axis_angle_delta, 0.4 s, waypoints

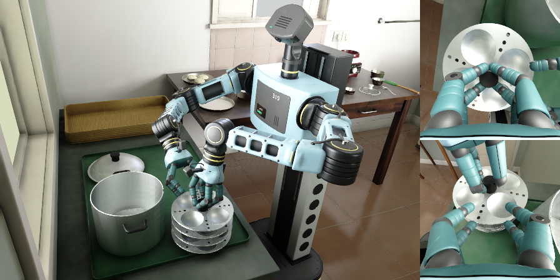R 501 144 132, -4 82 -58, 100 5 0, 50, tips 19 -33 131, 19 33 131, -19 34 131, -19 -33 131. L 498 225 136, 23 4 -97, 19 -98 0, 0, tips 19 6 128, 19 -9 129, -19 -13 130, -19 10 130. Base. Camera 847 902 767, -41 -77 -49, -89 45 4

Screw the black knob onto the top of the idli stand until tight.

right position: -0.1 0.3 0.1; rotation: 0.76 -0.11 0.64 0.4; gripper: 5.0; thumb: 0.0 0.0 0.0; index: 0.0 0.0 0.0; middle: 0.0 -0.3 0.0; ring: 0.0 0.1 0.0
left position: 0.1 0.0 -0.4; rotation: 0.00 -0.02 -1.00 27.5; thumb: -0.1 -0.8 -0.4; index: 0.0 1.7 -0.9; middle: 0.0 1.9 -0.9; ring: 0.0 -1.9 -1.0
base: 0.0 0.0 0.0
